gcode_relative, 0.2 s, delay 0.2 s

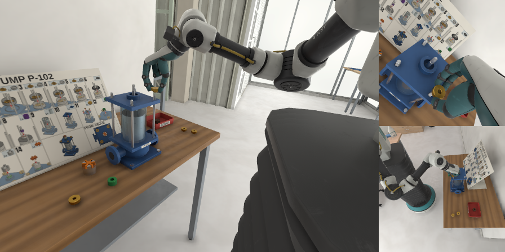R 449 -422 256, 0 1 -100, 98 -19 0, 20, tips 15 28 124, 24 63 125, 6 62 125, -10 42 56, -22 42 51. Base. Camera 211 210 435, 16 -90 -42, -97 -22 10

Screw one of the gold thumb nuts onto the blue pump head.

G91 G1 X0.9 Y0.2 Z-5.6 A0.2 B-0.7 C0.0 S5.0
